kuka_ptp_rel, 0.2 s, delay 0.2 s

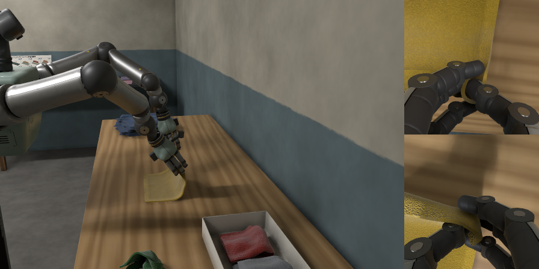R joints 111 22 -125 103 -44 -18 -117, 644 -66 127, 54 15 -83, 25 -97 -1, 0, tips 0 -5 145, 23 -4 143, 0 12 148, -23 -3 143. L joints 114 23 -128 89 -56 8 67, 650 166 130, 26 0 -97, -2 100 0, 0, tips 0 3 145, 23 3 144, 0 -14 148, -23 3 144. Torso joints 706. Base. Camera 458 -1401 674, 19 94 -29, 98 -20 0

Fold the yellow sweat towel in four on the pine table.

R: PTP_REL {A1 -0.14, A2 0.04, A3 -0.07, A4 1.65, A5 -0.13, A6 -1.93, A7 0.99}
L: PTP_REL {A1 0.25, A2 1.19, A3 0.12, A4 2.49, A5 0.17, A6 -1.80, A7 0.88}
